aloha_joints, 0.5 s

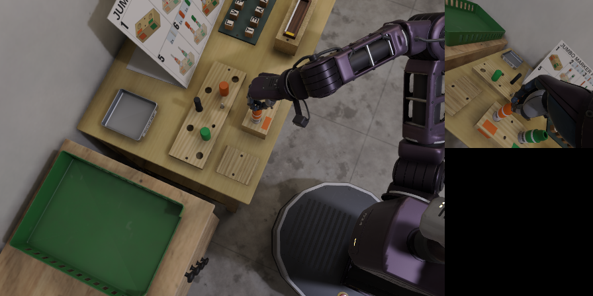R joints 146 49 -118 110 100 -68 54, 473 -157 147, 0 6 -100, 100 9 1, 0, tips 12 36 104, 20 48 106, 5 42 104, -8 34 49, -18 34 45. Torso joints 397. Base. Camera 412 137 920, 13 -21 -97, -91 -41 -3
[2.548, 0.864, -2.063, 1.921, 1.751, -1.195, 0.935, 0.00, 0.012, 0.036, 0.104, 0.020, 0.048, 0.106, 0.005, 0.042, 0.104, -0.008, 0.034, 0.049, -0.018, 0.034, 0.045, 0.397, 0.000, 0.000, 0.000]

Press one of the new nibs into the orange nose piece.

[2.546, 0.862, -2.063, 1.920, 1.751, -1.194, 0.935, 0.01, 0.013, 0.038, 0.103, 0.019, 0.046, 0.105, 0.005, 0.044, 0.104, -0.009, 0.035, 0.050, -0.018, 0.034, 0.046, 0.397, 0.000, 0.000, 0.000]
